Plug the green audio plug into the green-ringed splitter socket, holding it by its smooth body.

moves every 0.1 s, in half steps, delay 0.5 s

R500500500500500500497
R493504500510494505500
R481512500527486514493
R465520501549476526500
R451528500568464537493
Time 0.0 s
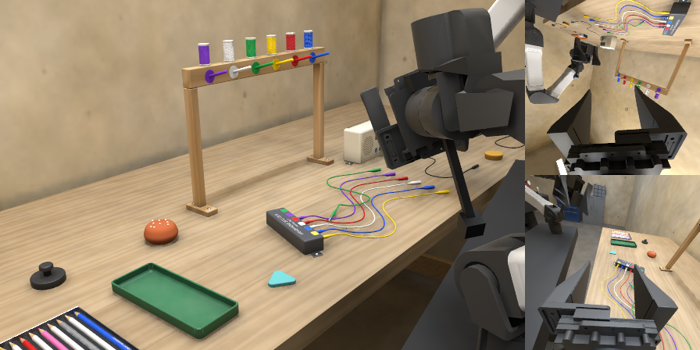C519 R572554489430513430428489569075 L549553422502528596406533492075

R441532504579454547500
R437536504582448552494
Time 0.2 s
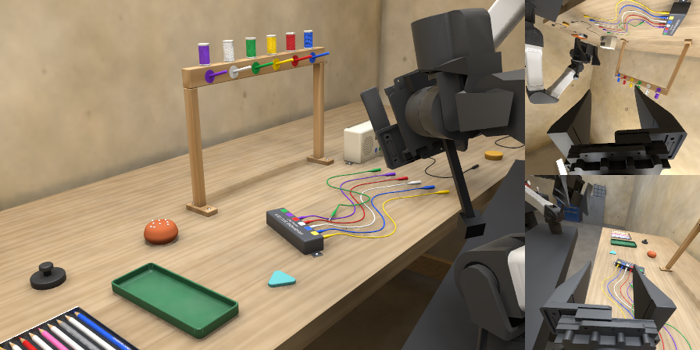C519 R572554489430514430428488569072 L549553422502528596406533492075

R438536503579444554500
R437538502577440555493
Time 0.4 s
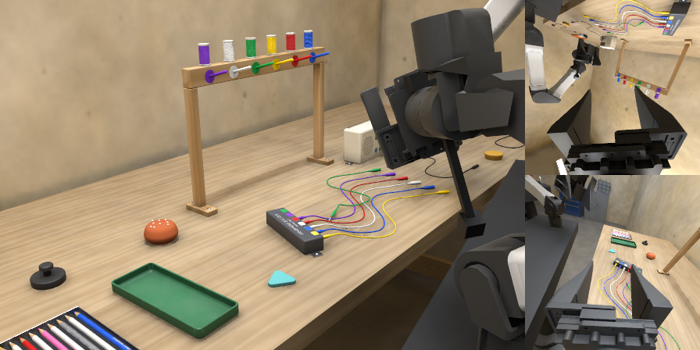C519 R570556489433517428426477563065 L549553422502528596406533492075

R437538502576434556500
R441538499571432557494
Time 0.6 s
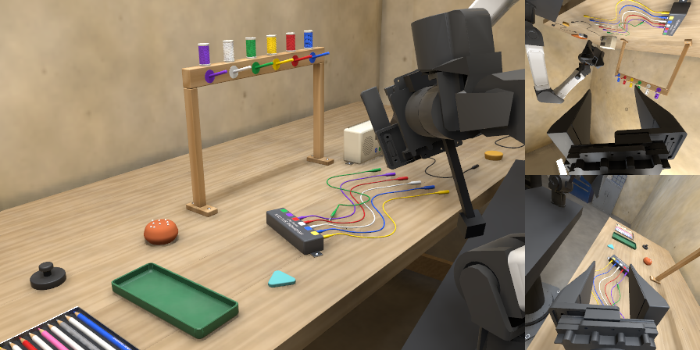C519 R565558489440526425424454545058 L549553422502528596406533492075

R445540499568428556500
R447544498567426557493
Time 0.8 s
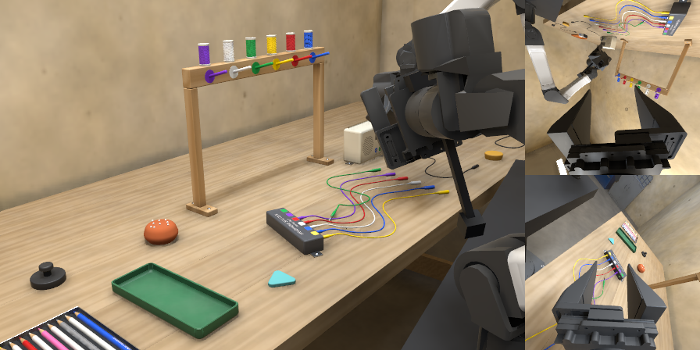C519 R559561490447536423428432517052 L549553422502528596406533492075

R448546497564422557500
R452548495560420554493
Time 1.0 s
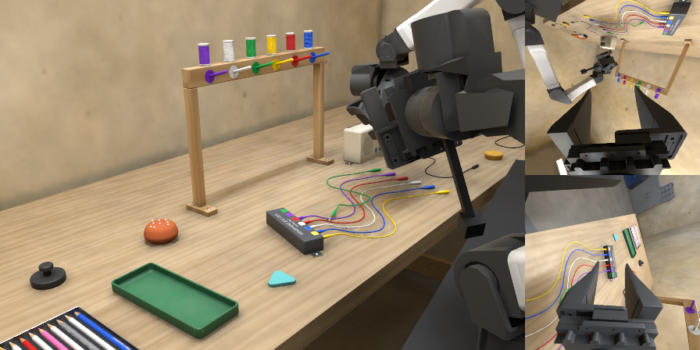C519 R552565490457549424448418477045 L549553422502528596406533492075

R455552495557416554500
R459556495557414554494
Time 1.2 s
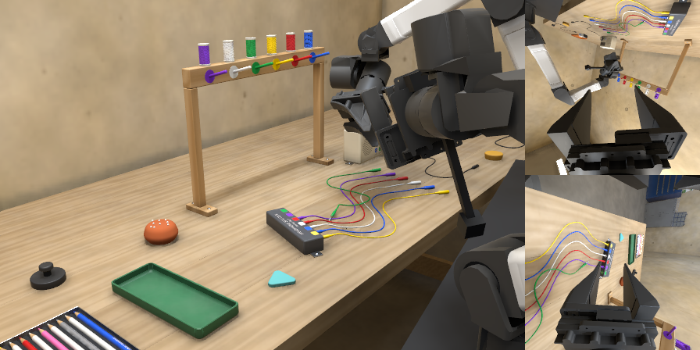C519 R547569490464558427472419449039 L549553422502528596406533492075

R466558495556412552500
R472558496555410550497
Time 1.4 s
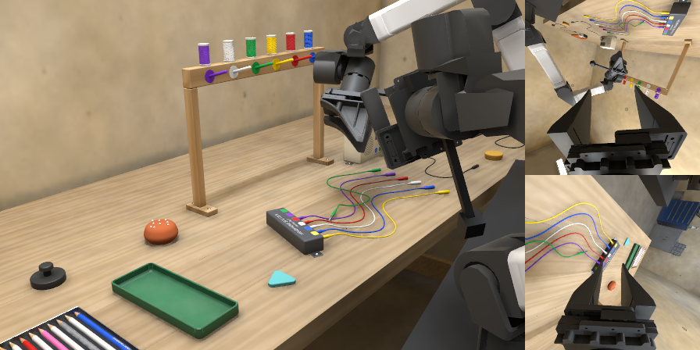C519 R543572490468565431495426433032 L549553422502528596406533492075

R485554498547422541500
R493542500532444529500
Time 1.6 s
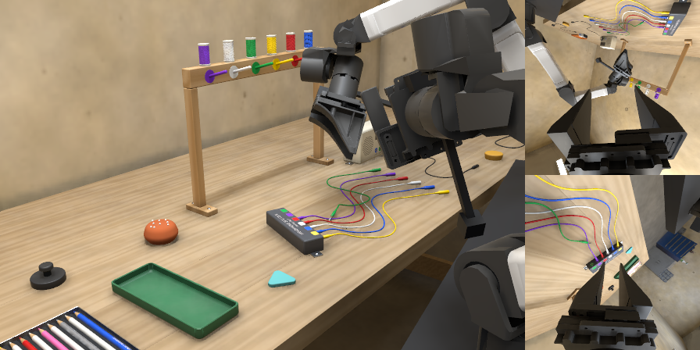C519 R538578489474574438534447422025 L549553422502528596406533492075

R497526499518468517500
R497518499
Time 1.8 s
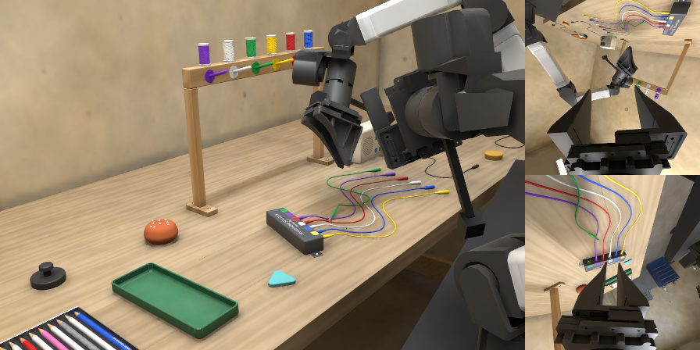C519 R534583489477580445563469429019 L549553422502528596406533492075

R499510503504496502500
hold
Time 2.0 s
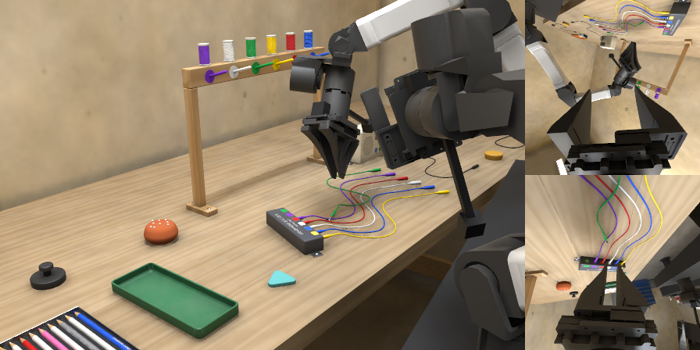C519 R532589488479586453584490446016 L549553422502528596406533492075

R500500500
hold
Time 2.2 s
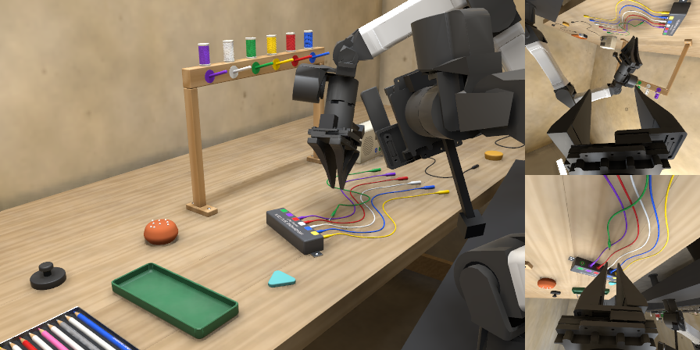C519 R532592488480587456590499456016 L549553422502528596406533492075

hold
R497512499506498499500
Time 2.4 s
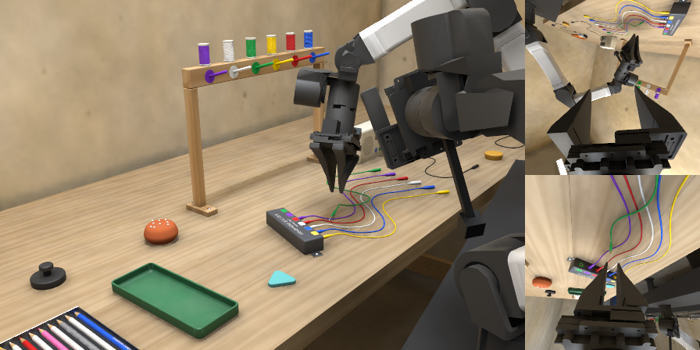C519 R532593488480588456591500458016 L549553422502528596406533492075

R495530496512498497500
R494544494516498495500
R495548496516498495500
R499542498514498496500
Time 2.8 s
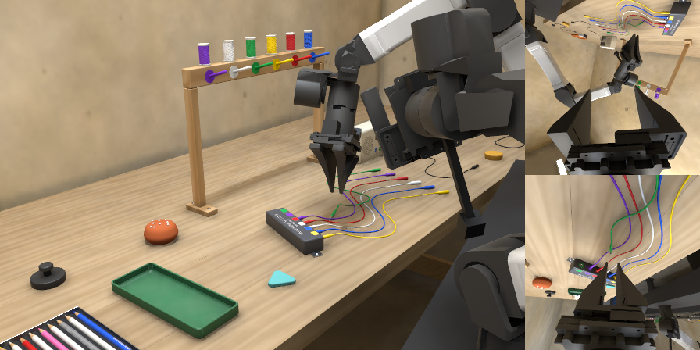C519 R532593488480588457591500458016 L549553422502528596406533492075

R500534500
R502524499
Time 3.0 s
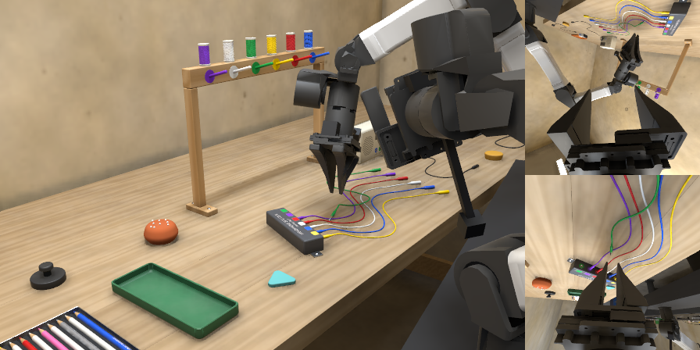C519 R532595488480589458591500458016 L549553422502528596406533492075

R502518499
R503514498
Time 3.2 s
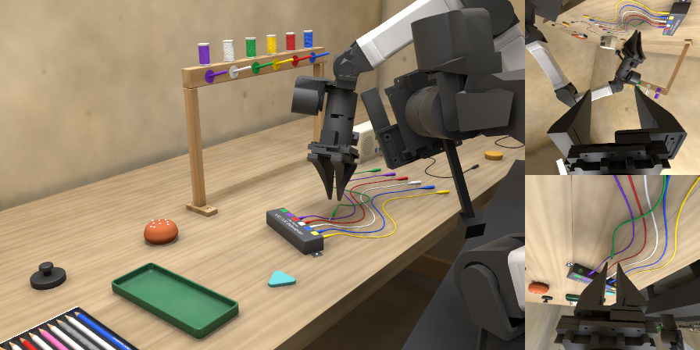C519 R531598488482591463591502459016 L549553422502528596406533492075

hold
hold
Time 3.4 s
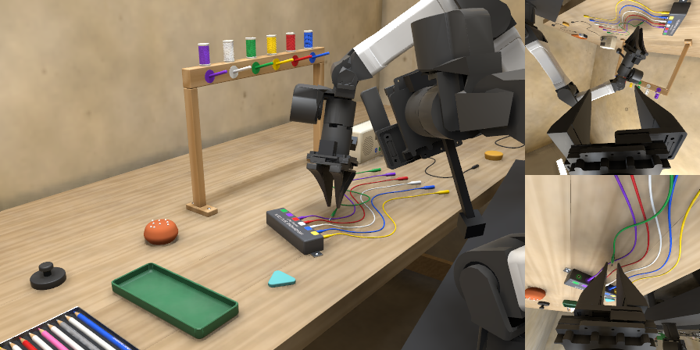C519 R531602488483593467591503460016 L549553422502528596406533492075

R502506499499500498484
hold
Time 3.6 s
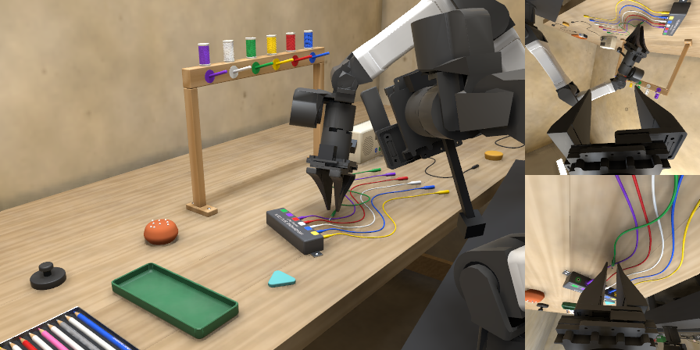C519 R531603488482593467591503460016 L549553422502528596406533492075

R502506496
hold
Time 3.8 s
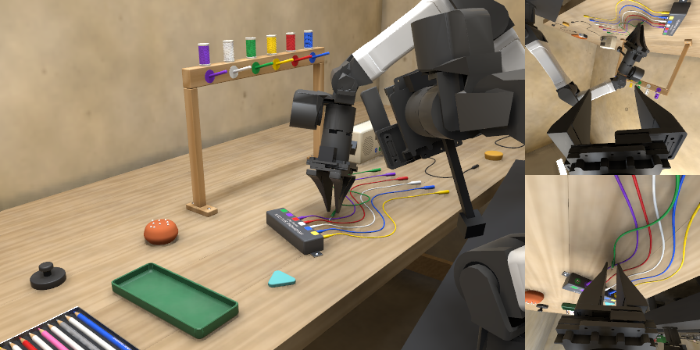C519 R531604488483593467591503460016 L549553422502528596406533492075

hold
hold
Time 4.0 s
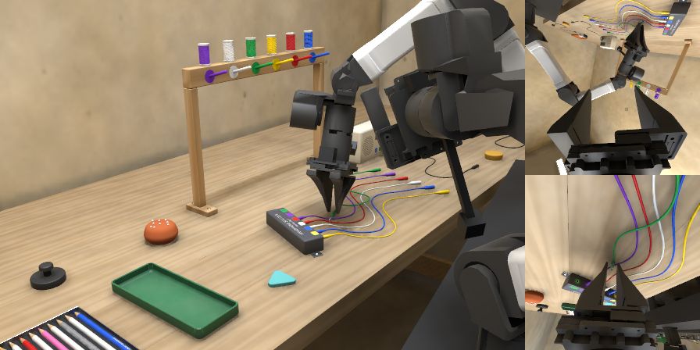C519 R531604488482593467591503460014 L549553422502528596406533492075

R500494500498510501500
R497480502495520503500
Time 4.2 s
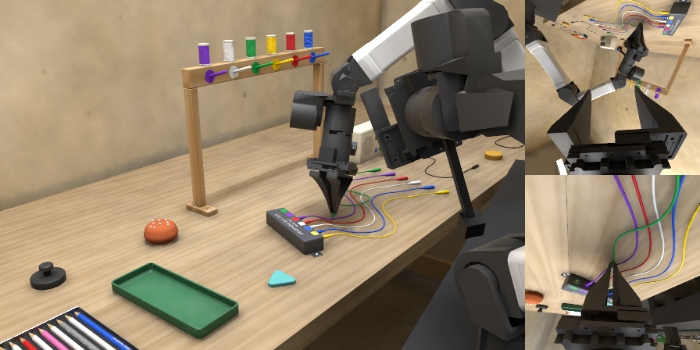C519 R531604488483593467591503460004 L549553422502528596406533492075

R491470501492528505500
R483466503491536508500
R473472505489538509500
R465482505489540509500
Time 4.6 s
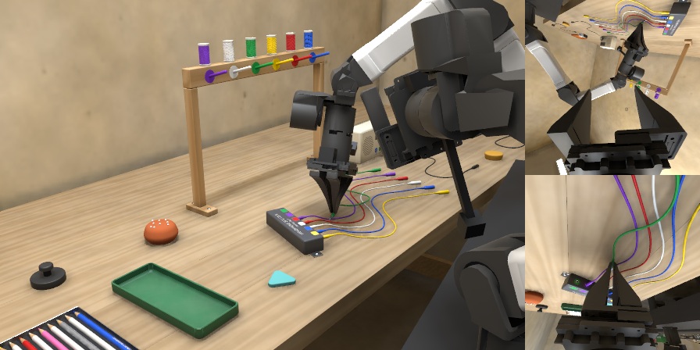C519 R531604488482593467591503459004 L549553422502528596406533492075

R467496504491540508500
R468506501492540505500
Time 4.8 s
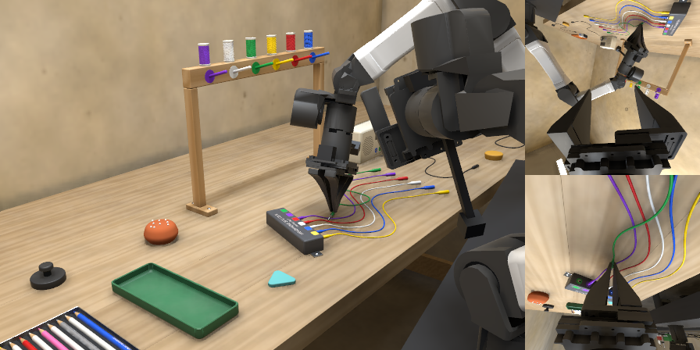C519 R531603488479592467588502452004 L549553422502528596406533492075

R470514497492540505500
R473518495492538505500
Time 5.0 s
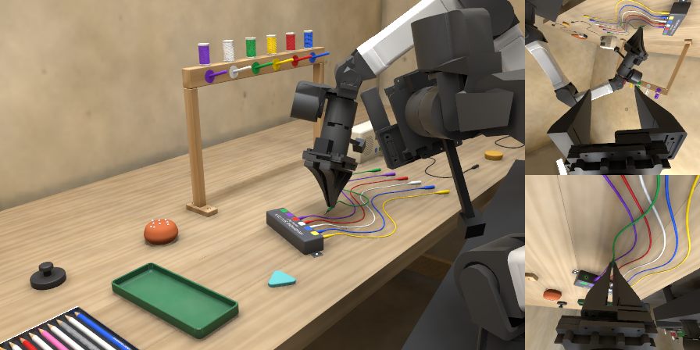C519 R528600488472590467580503440004 L549553422502528596406533492075

R480520494493532504500
R485518491494522501500
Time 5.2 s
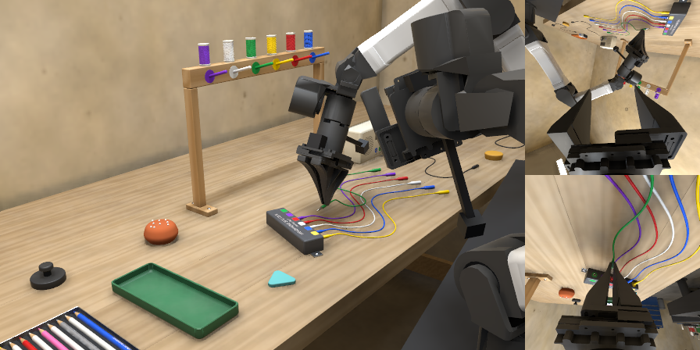C519 R525599488466588468571502430004 L549553422502528596406533492075

R488512489496512500500
R489506490
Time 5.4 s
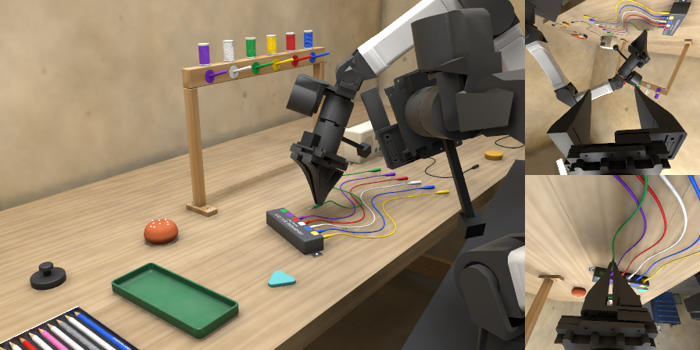C519 R523599488461587470564502423004 L549553422502528596406533492075

R487502494500502500500
R486500497
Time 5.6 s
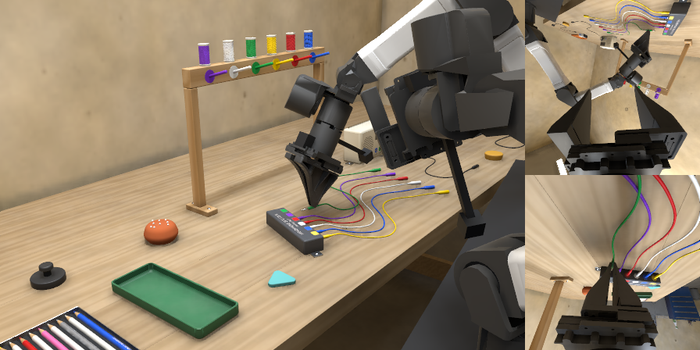C519 R520600488456585473554501416004 L549553422502528596406533492075

R491500496
R495500496
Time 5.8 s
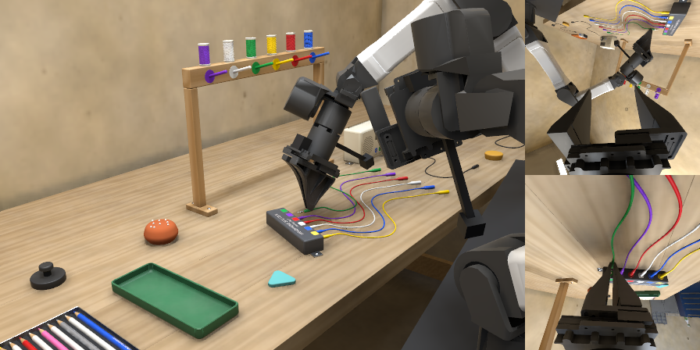C519 R518602487453584474548500412004 L549553422502528596406533492075

hold
hold
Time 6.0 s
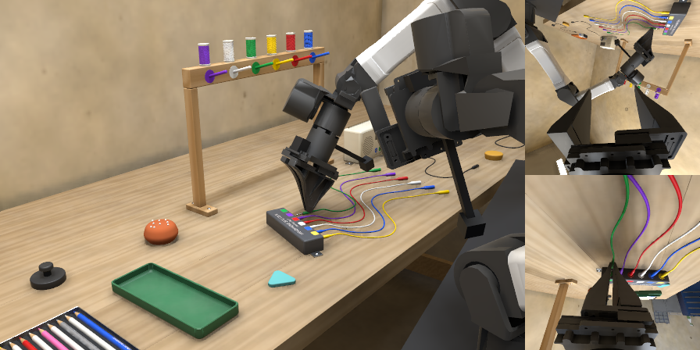C519 R518602486453584474548499412004 L549553422502528596406533492075

hold
R494506499
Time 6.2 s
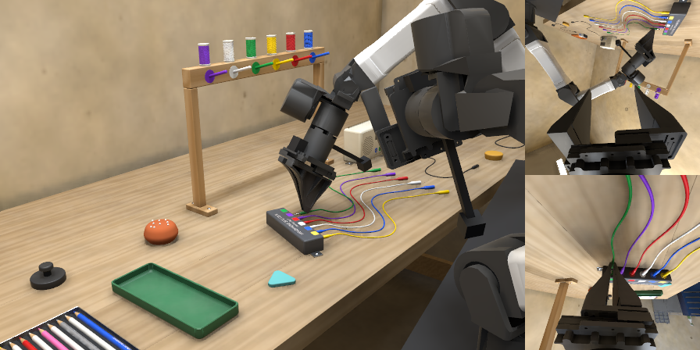C519 R517602486453584474548500412004 L549553422502528596406533492075

R492508498502502499500
R491506496
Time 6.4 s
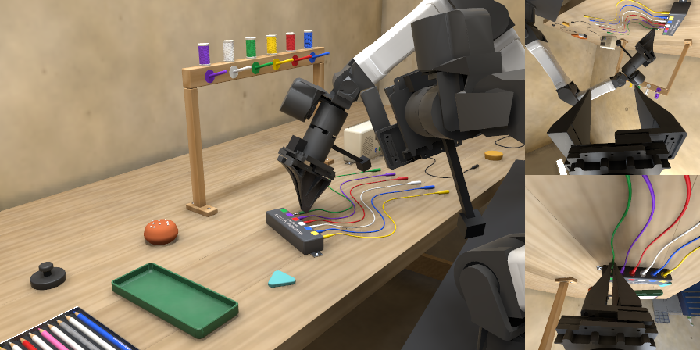C519 R516601486453584474548500412004 L549553422502528596406533492075

R492504495502500499500
R491502496
R491504496
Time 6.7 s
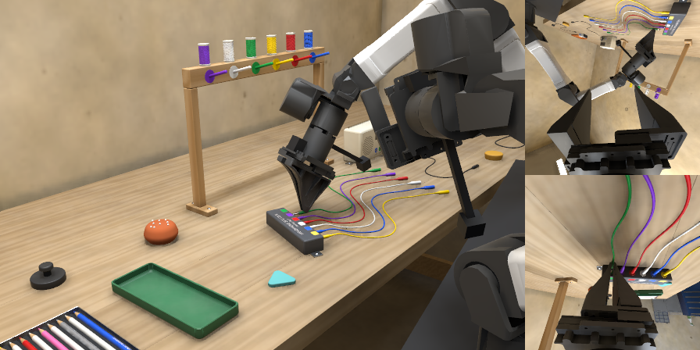C519 R516601486453584474548500412004 L549553422502528596406533492075

R490502495500500500500
R480496491499500506500
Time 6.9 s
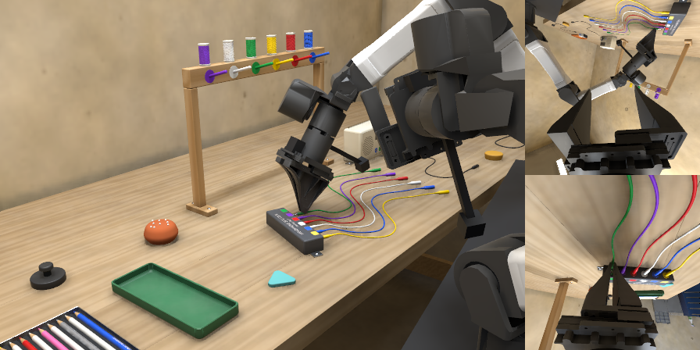C519 R515602486453584475547500412004 L549553422502528596406533492075

R455478481497496518500
R430460471497492530500
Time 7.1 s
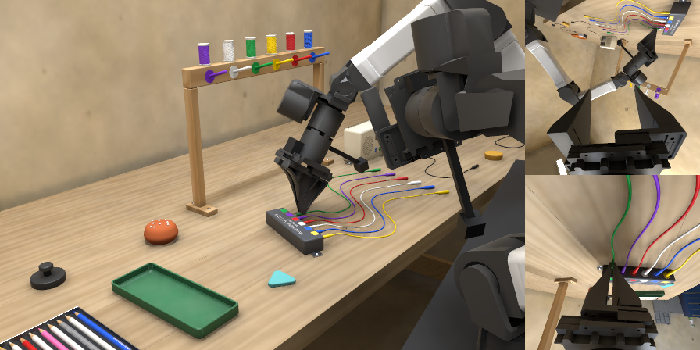C519 R515602485453584475547500412004 L549553422502528596406533492075

R426458469496492531500
hold
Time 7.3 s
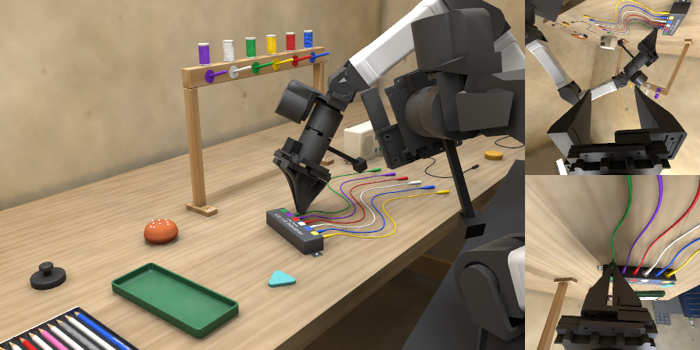C519 R514602485454585475547500412004 L549553422502528596406533492075

hold
R448464481499494524500
R468472490499496517500
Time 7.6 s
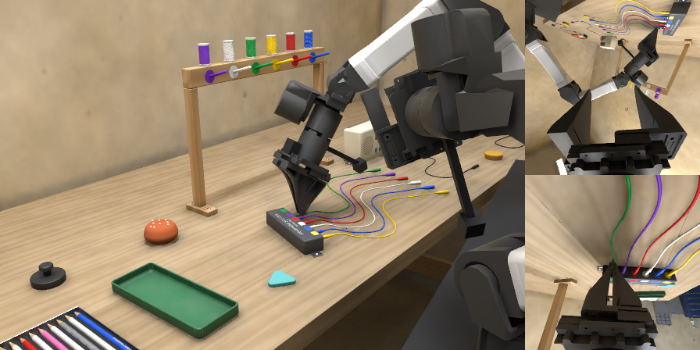C519 R514602485453585475547500412004 L549553422502528596406533492075

R470472490501498516500
R470470493
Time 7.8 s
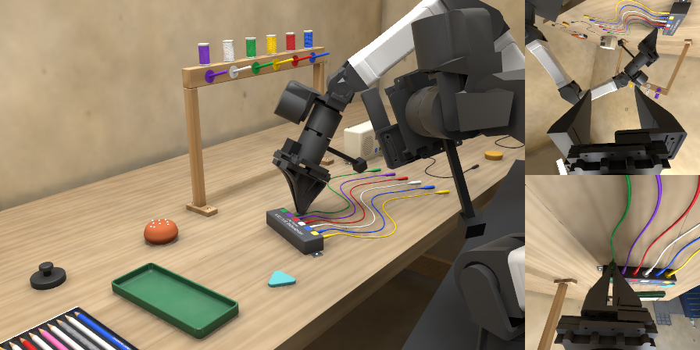C519 R514602485454585475547499412004 L549553422502528596406533492075

R465468493499496517500
R459466491498496520500
R444458483497494525500
R431452477496494531500
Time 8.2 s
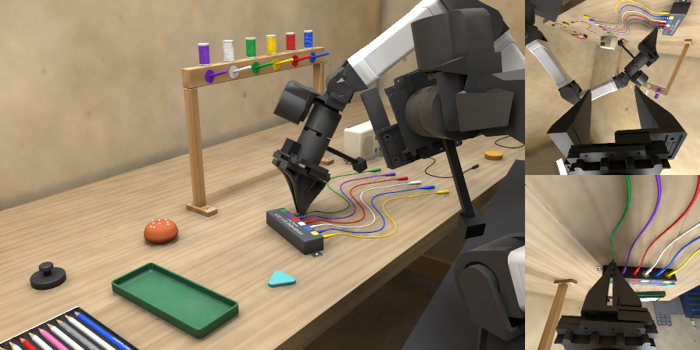C519 R514602485454585475547499412004 L549553422502528596406533492075

R430450475494492532500
hold
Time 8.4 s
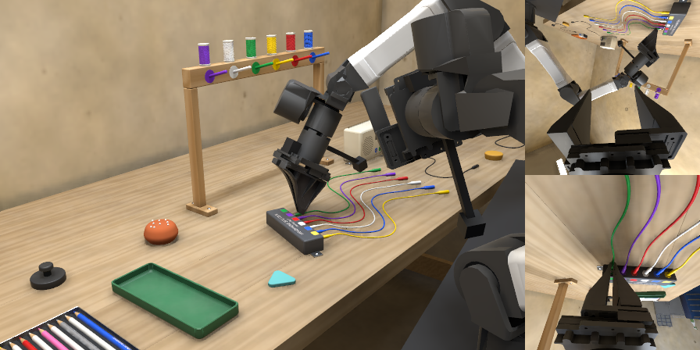C519 R514602485454585475547500412004 L549553422502528596406533492075

hold
R450462484497494525500
R464470492497496518500
R470472493498498515500
R470470493
R466466491499496517500
R462464488497496518500
R449458482496494524500
R435452475495492529500
R432450474
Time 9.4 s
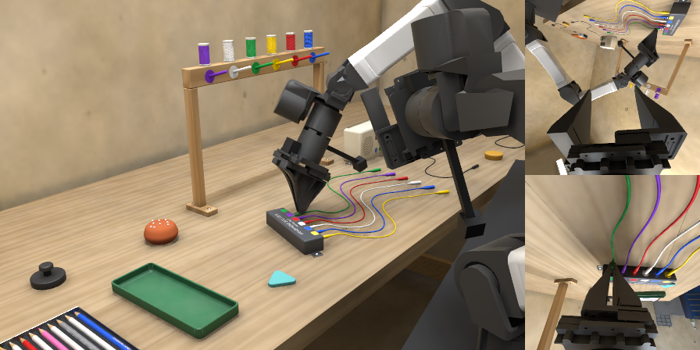C519 R514601485453585476547500412004 L549553422502528596406533492075

hold
hold
R408432463492490543500
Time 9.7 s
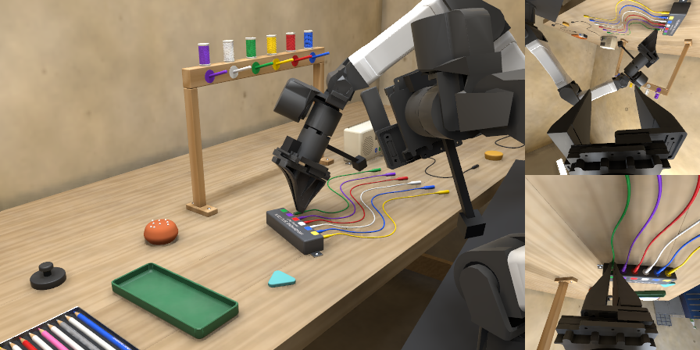C519 R514601485453585475547500412004 L549553422502528596406533492075

R381414450490486556500
R359392437488482567500
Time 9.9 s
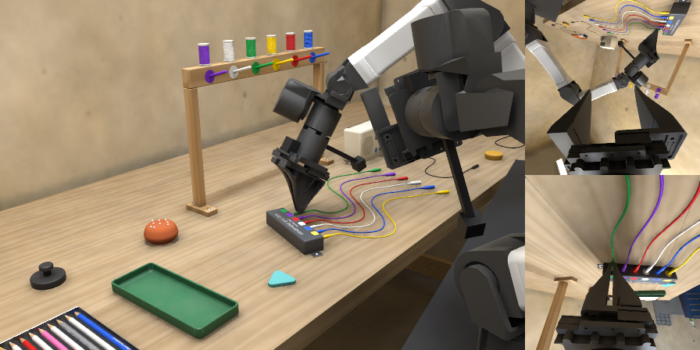C519 R513601485453585475547500412004 L549553422502528596406533492075

R343368426487478577500
R325344416484474588500
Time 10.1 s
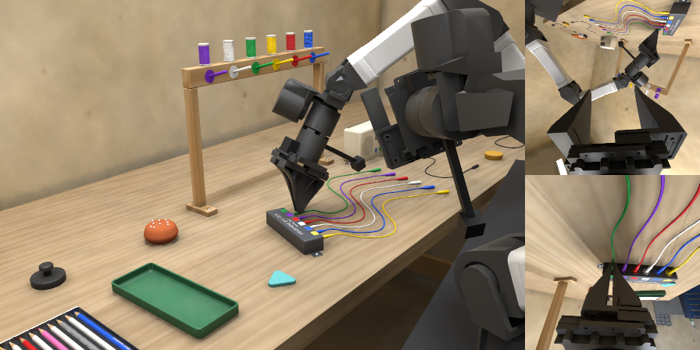C519 R513601485453585475547500412004 L549553422502528596406533492075

R315326408483472598500
R314322407
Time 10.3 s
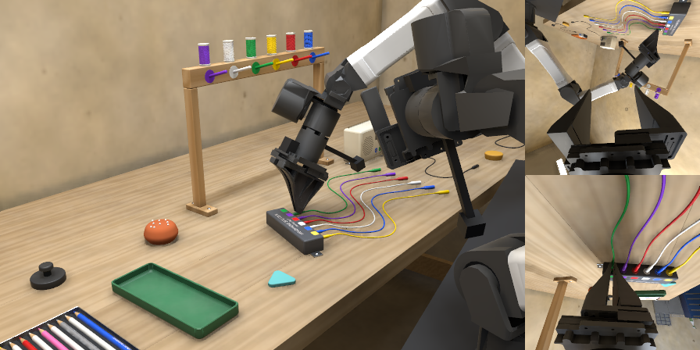C519 R512601484452584475548500412004 L549553422502528596406533492075

R318326409
R341348420485476585500
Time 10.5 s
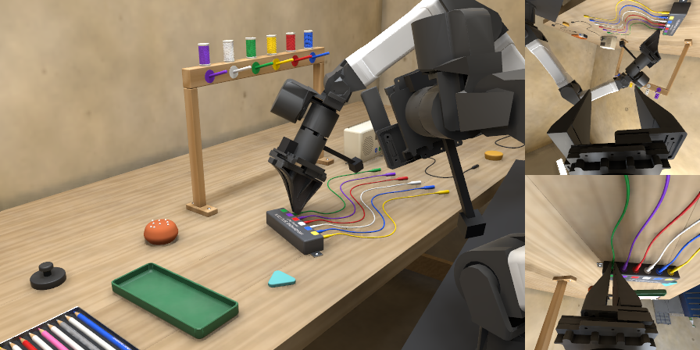C519 R511601484452584474548500412004 L549553422502528596406533492075

R370378433488480571500
R398404446490484556500
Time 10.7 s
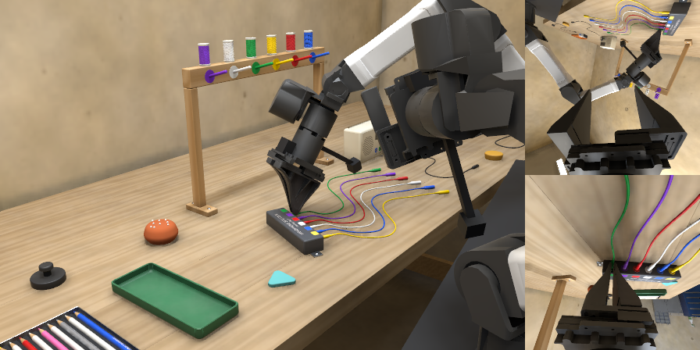C519 R510601483452583474548500412004 L549553422502528596406533492075

R425428460493488542500
R450454473497492525500
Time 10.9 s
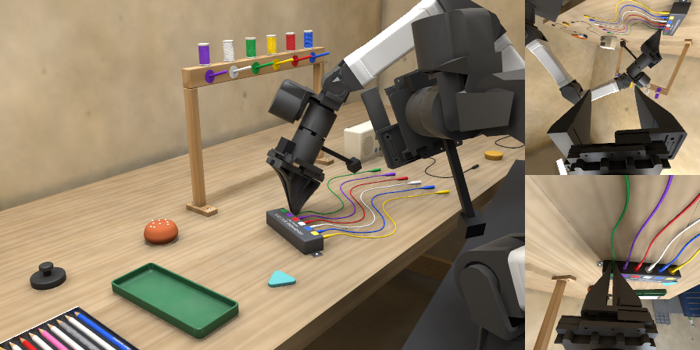C519 R510601483452584474548500412004 L549553422502528596406533492075

R477478486499498510500
R503502501501502497500
R525522510502504485500
R531524511503504482500
R528522506502504485500
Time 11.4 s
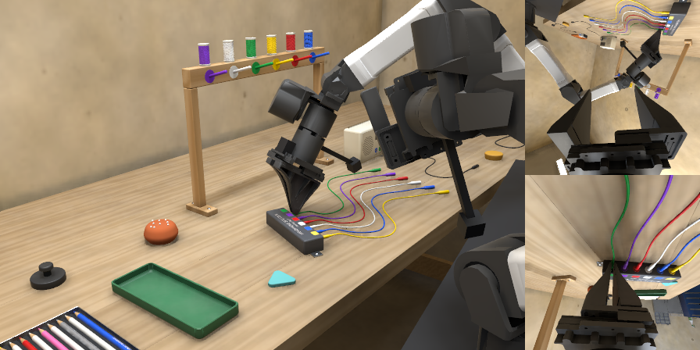C519 R511601484453584475548501412004 L549553422502528596406533492075

R512514500501502494500
R497506492499500503500
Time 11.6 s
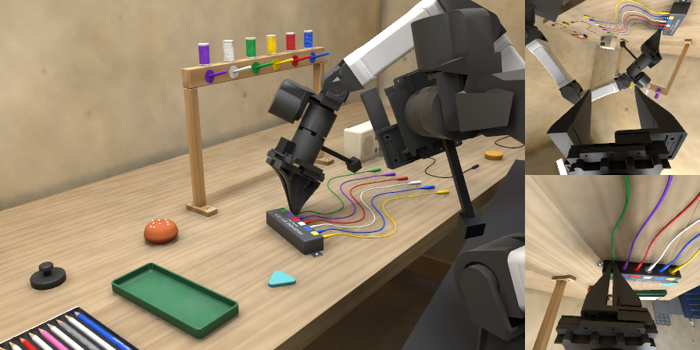C519 R511601484453585475548501412004 L549553422502528596406533492075

R493506497499500503500
R494506499
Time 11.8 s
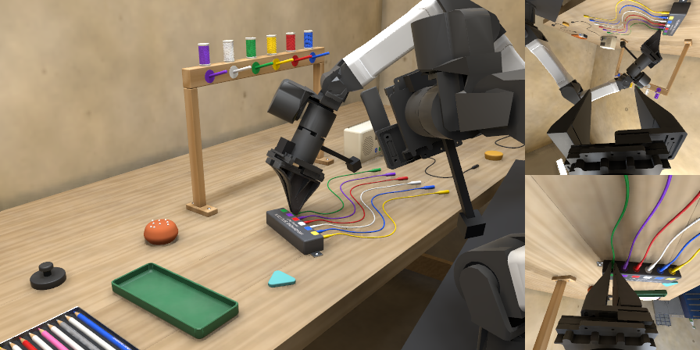C519 R511602485454585476547500412004 L549553422502528596406533492075

hold
hold
R493504497499500503512
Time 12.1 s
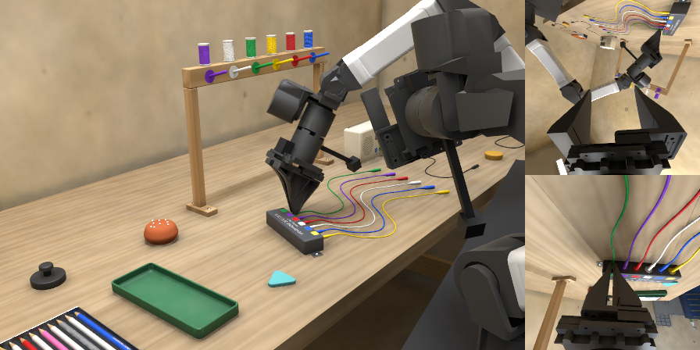C519 R511601484454585475547500412004 L549553422502528596406533492075

hold
hold
